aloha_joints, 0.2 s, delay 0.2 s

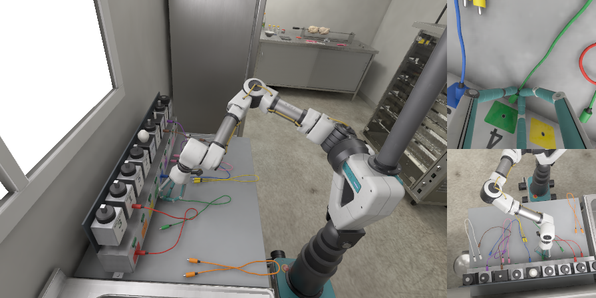R joints 113 30 -120 104 76 -60 -9, 714 -96 11, 38 0 -93, 4 100 1, 3, tips 0 -16 198, 3 0 198, -5 3 200. Torso joints 274. Base. Camera 533 520 781, -4 -79 -61, -100 -2 9
[1.971, 0.520, -2.102, 1.809, 1.326, -1.043, -0.157, 0.02, 0.000, -0.016, 0.198, 0.003, 0.000, 0.198, -0.005, 0.003, 0.200, 0.274, 0.000, 0.000, 0.000]

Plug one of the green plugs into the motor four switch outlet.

[2.039, 0.581, -2.078, 1.935, 1.332, -1.090, -0.139, 0.02, 0.000, -0.011, 0.197, -0.005, -0.003, 0.195, 0.007, -0.004, 0.195, 0.274, 0.000, 0.000, 0.000]
